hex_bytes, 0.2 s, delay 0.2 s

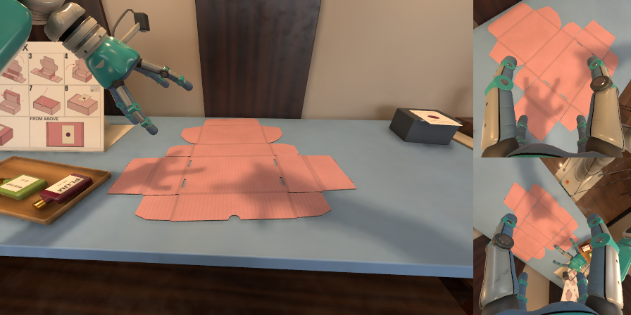R 2 -126 317, 0 100 0, -100 0 3, 126, tips 0 -73 123, 72 0 123, 0 72 123, -72 0 123. L -154 120 400, 51 79 32, 86 -50 -12, 126, tips 0 73 123, 73 0 123, 0 -73 123, -73 0 123. Base. Head 2 31. Camera 1127, 0 52 85, 100 0 0

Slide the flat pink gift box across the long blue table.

6BC70C9AB716879ABB25E8008408007C08008008007C08008408008008A277D8628008008002598007CD8007CD800800800833800833800800800800800800800
